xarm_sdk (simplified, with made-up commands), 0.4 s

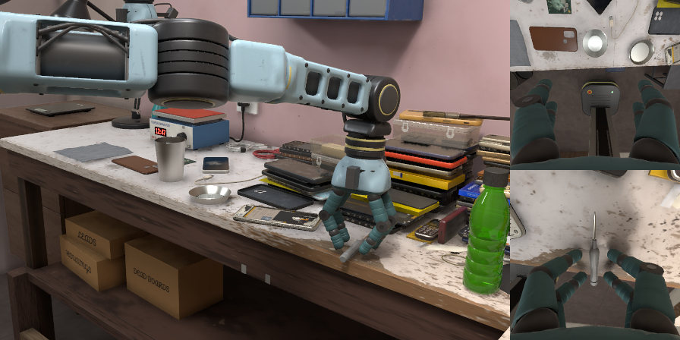R 579 -445 732, -8 -2 -100, 26 -97 0, 33, tips 19 -24 131, 19 24 131, -19 20 131, -19 -20 131. L 541 66 951, 0 0 -100, 0 -100 0, 112, tips 19 66 131, 19 -66 131, -19 -66 131, -19 66 131. Camera -100 -897 1070, 68 68 -27, 71 -71 1
right.set_servo_cartesian([579.1, -445.4, 731.5, -179.9, 4.9, 15.1])
right.set_gripper_position(248)
right.move_thumb(18.7, -24.5, 130.6)
right.move_index(18.6, 24.3, 130.6)
right.move_middle(-18.6, 20.5, 130.5)
right.move_ring(-18.6, -20.2, 130.5)
left.set_servo_cartesian([541.2, 66.1, 951.0, -179.8, 0.1, 0.0])
left.set_gripper_position(850)
left.move_thumb(18.6, 66.1, 131.0)
left.move_index(18.6, -66.1, 131.0)
left.move_middle(-18.6, -66.1, 131.0)
left.move_ring(-18.6, 66.1, 131.0)

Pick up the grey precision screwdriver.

right.set_servo_cartesian([579.5, -444.8, 732.0, -179.9, 5.0, 15.0])
right.set_gripper_position(227)
right.move_thumb(18.7, -23.2, 131.4)
right.move_index(18.6, 23.0, 131.3)
right.move_middle(-18.6, 23.1, 130.5)
right.move_ring(-18.6, -22.6, 130.7)
left.set_servo_cartesian([541.3, 66.1, 950.8, -179.9, 0.1, 0.0])
